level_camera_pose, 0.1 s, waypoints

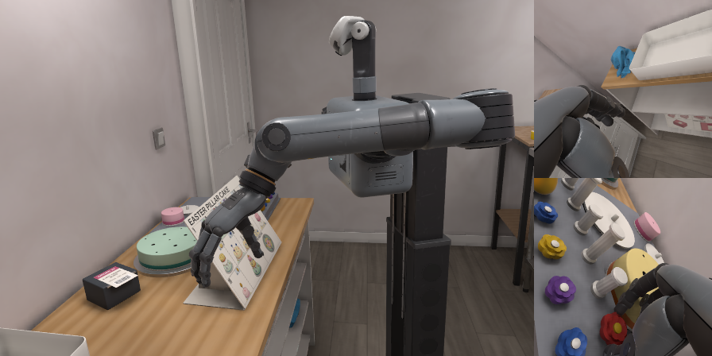R -80 617 1855, -15 98 14, -88 -7 -46, 21, tips 17 21 124, 26 72 125, 6 44 75, -13 41 66. L -94 345 651, 0 100 0, 85 0 52, 96, tips 17 13 122, 29 -106 123, 6 -107 125, -18 -107 121. Base. Camera 671, -2 29 96, 100 8 0
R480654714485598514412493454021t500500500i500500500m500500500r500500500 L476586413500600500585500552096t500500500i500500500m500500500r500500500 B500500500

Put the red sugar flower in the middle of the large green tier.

R480655714486598514411494454003t501513497i499488498m500500497r500500497
